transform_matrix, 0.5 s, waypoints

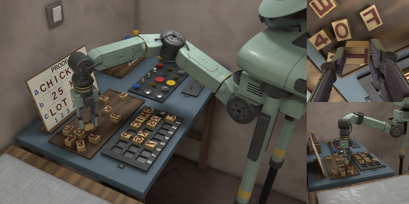R 664 379 87, 1 1 -100, -25 -97 -1, 35. Base. Camera -145 913 852, 54 -61 -58, -74 -68 2
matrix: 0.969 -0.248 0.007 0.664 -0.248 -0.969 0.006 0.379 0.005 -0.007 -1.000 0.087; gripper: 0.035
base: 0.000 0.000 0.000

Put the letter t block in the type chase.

matrix: 0.821 0.571 0.000 0.589 0.571 -0.821 -0.002 0.283 -0.001 0.002 -1.000 0.087; gripper: 0.029
